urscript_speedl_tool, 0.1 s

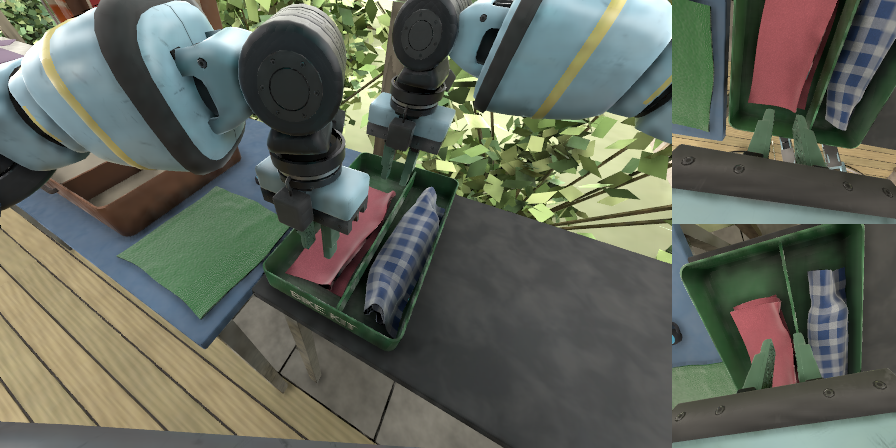R 106 270 355, -1 100 4, 87 3 -49, 24. L -23 270 203, 2 100 -1, 87 -2 -50, 24. Base. Head 3 49. Camera 1218, 0 75 66, 100 0 0

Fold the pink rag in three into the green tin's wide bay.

speedl(in_tool([-0.091, 0.092, -0.136, 0.27, 0.14, 0.04]), a=5) # right
rq_move(199) # right
speedl(in_tool([-0.092, -0.123, -0.132, -0.23, 0.01, 0.03]), a=5) # left
rq_move(200) # left
set_base([0.000, 0.000, 0.00])
set_head([0.00, 0.00])
